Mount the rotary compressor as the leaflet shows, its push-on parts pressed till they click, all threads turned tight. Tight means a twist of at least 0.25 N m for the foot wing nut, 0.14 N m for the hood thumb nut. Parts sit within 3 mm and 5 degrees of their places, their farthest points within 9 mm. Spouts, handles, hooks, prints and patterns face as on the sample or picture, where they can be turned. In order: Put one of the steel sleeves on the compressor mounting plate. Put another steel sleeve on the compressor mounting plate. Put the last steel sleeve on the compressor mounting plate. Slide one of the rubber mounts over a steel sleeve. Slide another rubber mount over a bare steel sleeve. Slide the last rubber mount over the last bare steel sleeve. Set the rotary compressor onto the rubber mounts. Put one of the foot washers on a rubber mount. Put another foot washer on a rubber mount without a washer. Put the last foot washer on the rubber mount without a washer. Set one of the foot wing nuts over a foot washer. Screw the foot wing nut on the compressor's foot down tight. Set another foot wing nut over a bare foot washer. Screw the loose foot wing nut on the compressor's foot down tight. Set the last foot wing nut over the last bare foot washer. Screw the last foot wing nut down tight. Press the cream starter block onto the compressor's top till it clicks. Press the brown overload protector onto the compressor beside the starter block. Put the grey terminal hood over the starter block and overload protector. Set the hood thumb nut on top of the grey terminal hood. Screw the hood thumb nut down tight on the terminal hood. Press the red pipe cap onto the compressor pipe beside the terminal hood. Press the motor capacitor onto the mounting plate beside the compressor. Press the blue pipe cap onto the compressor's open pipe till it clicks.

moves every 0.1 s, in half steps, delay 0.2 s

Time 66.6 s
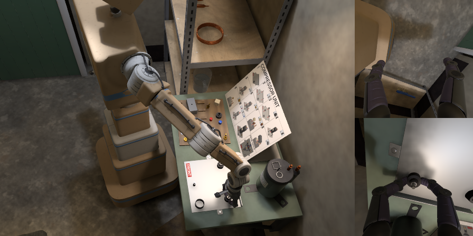C557 R570841363500600499462501592022t500481644i500519645e532731376 L394891572484599505435486575126t500575646i500426647e395768587

hold
hold
R498498501t500520491i500469485
R498496501t500501500i500499500
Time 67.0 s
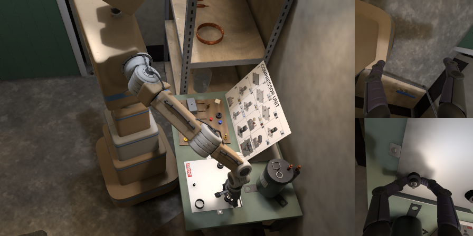C557 R570841363500600499462501592022t500481644i500519645e532731376 L394891572484599505435486575126t500575646i500426647e395768587

Rt500498500i500502500
R498492501t500497500i500503500
R498480501t500497500i500503500
R498466501
R499454506i500503500
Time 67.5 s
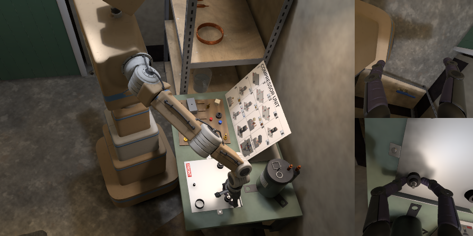C557 R570840363500600500462501592029t500476645i500522646e531729375 L394891572484599505435486575126t500575646i500426647e395768587

R498448514500498500500t500499500i500503500
R501452544500492500500t500498501
R502458575500488502500t500498501
R502470596500486502500t500498501i500501501
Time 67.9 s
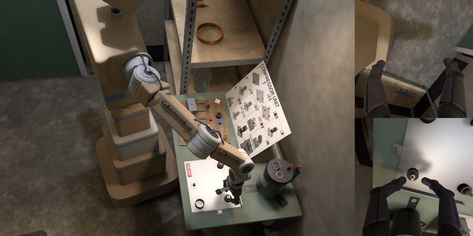C557 R571831365501600499461501592034t500475645i500525646e529723370 L394891572484599505435486575126t500575646i500426647e395768587

R502480606500484500500
R499488607500484500500e528494528
R499492609500484500500e534496538
R499496609500484500500
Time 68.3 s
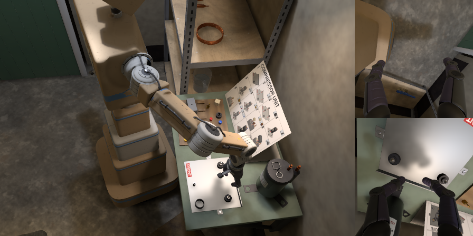C557 R571826386501600499451501587038t500473646i500527647e533720374 L394891572484599505435486575126t500575646i500426647e395768587

R495500608502486500500
R493504608502486500500
R493506608502488500500
R491506607500488500500
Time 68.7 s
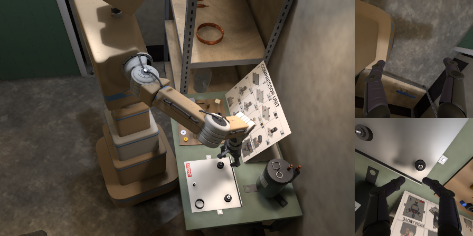C557 R571826409501600499442501581038t500473646i500527647e540722384 L394891572484599505435486575126t500575646i500426647e396768587

R493506608500488500500
R493506608502486500500e531508580
R493506608502486500500
R494506604500486500500
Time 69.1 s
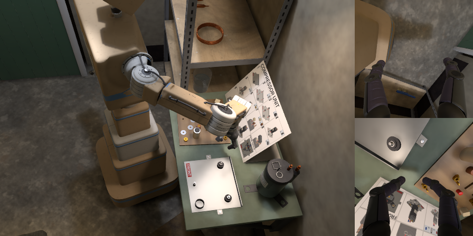C557 R570828432500600499434501575038t500473646i500527647e547725399 L394891572484599505435486575126t500575646i500426647e395768587

R496506604500486500500
R495504600500488500500
R494504596502488500500
R495504585502490499500
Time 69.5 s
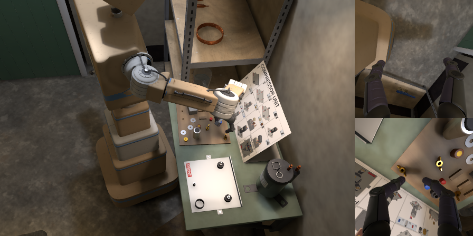C557 R570830454500600499427500568038t500473646i500527647e550728418 L394891573484599505435486575126t500575646i500426647e395768587

R497502569500490498500
R498502555500492500500
R497502543500494500500
R498500524
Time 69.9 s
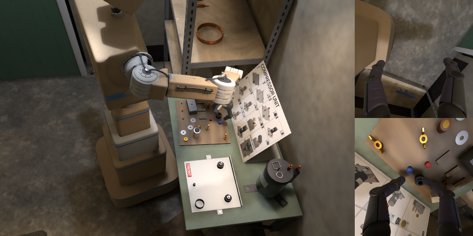C557 R569831472500600499422500562038t500473646i500527647e549730434 L394891573484599504435486575126t500575646i500426647e395768587

hold
hold
hold
hold
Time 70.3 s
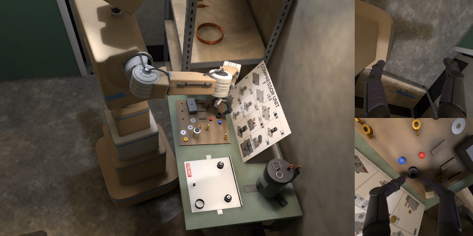C557 R569831476500600499421500561038t500473646i500527647e548731437 L394891573484599504435486575126t500575646i500426647e395768587

hold
R500498494
hold
hold
hold
